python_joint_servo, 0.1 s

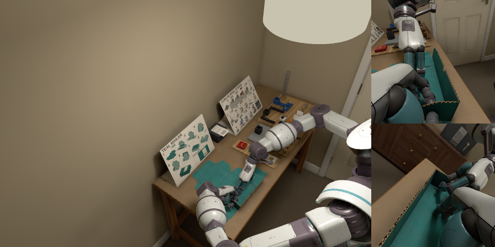R joints 87 35 -94 102 84 -42 -33, 596 52 10, 10 2 -99, -6 100 1, 119, tips 23 -12 151, 30 130 153, 4 131 154. L joints 76 55 -80 93 116 -66 -50, 561 209 16, -41 -7 -91, -16 99 -1, 0, tips 25 -45 133, 31 -62 134, 8 -56 79. Torso joints 511. Base. Camera 35 973 1493, 56 -49 -66, -71 -70 -8
right.servo_j([1.517, 0.615, -1.649, 1.788, 1.459, -0.726, -0.577])
right.gripper.move(0.119)
right.move_thumb(0.023, -0.012, 0.151)
right.move_index(0.030, 0.130, 0.153)
right.move_middle(0.004, 0.131, 0.154)
left.servo_j([1.329, 0.961, -1.390, 1.627, 2.032, -1.147, -0.870])
left.gripper.move(0.000)
left.move_thumb(0.025, -0.045, 0.133)
left.move_index(0.031, -0.062, 0.134)
left.move_middle(0.008, -0.056, 0.079)
torso.move(0.511)
base.move(0.000, 0.000, 0.000)

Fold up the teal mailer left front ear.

right.servo_j([1.511, 0.608, -1.656, 1.771, 1.473, -0.735, -0.602])
right.gripper.move(0.108)
right.move_thumb(0.025, -0.009, 0.152)
right.move_index(0.030, 0.130, 0.154)
right.move_middle(0.010, 0.127, 0.155)
left.servo_j([1.325, 0.928, -1.390, 1.565, 2.050, -1.178, -0.886])
left.move_thumb(0.026, -0.056, 0.128)
left.move_index(0.030, -0.052, 0.128)
torso.move(0.510)
